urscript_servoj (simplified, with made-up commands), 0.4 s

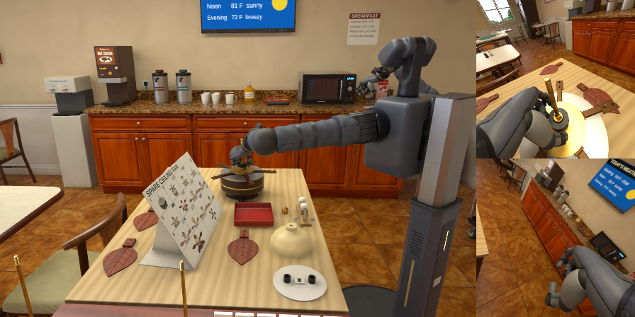R joints 74 71 -36 112 71 -90 32, 520 -369 1174, 17 0 -98, 98 0 17, 16, tips 18 25 107, 17 69 108, 7 44 74, -10 40 66, -22 39 60. L joints 77 70 -90 103 47 -48 96, 606 360 914, 27 -36 -89, -80 -60 1, 34, tips 15 -13 124, 15 -80 126, 6 -44 74, -10 -41 66, -21 -40 59. Torso joints 673. Base. Camera -645 1157 1437, 81 -50 -32, -53 -85 -1
right: servoj([1.2884, 1.2310, -0.6265, 1.9499, 1.2407, -1.5631, 0.5540])
right: rq_move(212)
right: set_thumb([0.018, 0.025, 0.107])
right: set_index([0.017, 0.069, 0.108])
right: set_middle([0.007, 0.044, 0.074])
right: set_ring([-0.010, 0.040, 0.066])
right: set_little([-0.022, 0.039, 0.060])
left: servoj([1.3380, 1.2242, -1.5658, 1.7926, 0.8144, -0.8390, 1.6813])
left: rq_move(166)
left: set_thumb([0.015, -0.013, 0.124])
left: set_index([0.015, -0.080, 0.126])
left: set_middle([0.006, -0.044, 0.074])
left: set_ring([-0.010, -0.041, 0.066])
left: set_little([-0.021, -0.040, 0.059])
set_torso([0.673])
set_base([0.000, 0.000, 0.0000])

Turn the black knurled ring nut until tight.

right: servoj([1.2861, 1.2318, -0.6266, 1.9495, 1.2404, -1.5604, 0.5536])
right: rq_move(211)
right: set_thumb([0.018, 0.024, 0.106])
right: set_index([0.018, 0.069, 0.108])
right: set_middle([0.007, 0.044, 0.073])
right: set_little([-0.021, 0.039, 0.060])
left: servoj([1.3135, 0.9626, -1.5162, 1.7865, 0.6234, -1.5801, 2.4632])
left: rq_move(167)
left: set_middle([0.006, -0.043, 0.074])
left: set_little([-0.021, -0.039, 0.059])
